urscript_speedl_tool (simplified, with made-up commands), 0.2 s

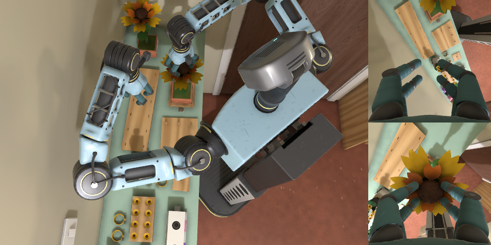R -6 1004 531, 1 100 -2, 83 0 56, 41, tips 19 -28 130, 19 29 131, -19 30 131, -19 -29 130. L -145 867 364, 0 100 0, 83 0 -55, 30, tips 19 23 131, 19 -23 131, -19 -23 131, -19 23 131. Base. Camera 1284, 0 95 30, 100 0 0

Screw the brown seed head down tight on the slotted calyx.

right: speedl(in_tool([-0.003, 0.000, -0.013, -0.01, 0.02, -1.74]), a=5)
right: rq_move(156)
right: set_thumb([0.000, -0.006, 0.005])
right: set_index([0.000, 0.000, 0.000])
right: set_middle([0.000, 0.000, 0.000])
right: set_ring([0.000, 0.000, 0.000])
left: speedl(in_tool([0.000, 0.000, 0.000, 0.00, 0.00, 0.00]), a=5)
left: rq_move(187)
left: set_thumb([0.000, 0.000, 0.000])
left: set_index([0.000, 0.000, 0.000])
left: set_middle([0.000, 0.000, 0.000])
left: set_ring([0.000, 0.000, 0.000])
set_base([0.000, 0.000, 0.00])
